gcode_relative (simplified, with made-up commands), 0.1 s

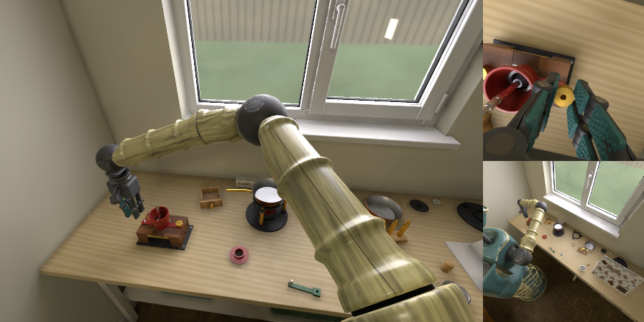R 741 274 167, -1 0 -100, 37 93 -1, 22. Base. Camera 137 -15 785, 79 -15 -59, -18 -98 0

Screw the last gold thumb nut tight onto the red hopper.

G91 G1 X6.2 Y-3.9 Z-9.0 A0.0 B0.0 C0.8 S16.8
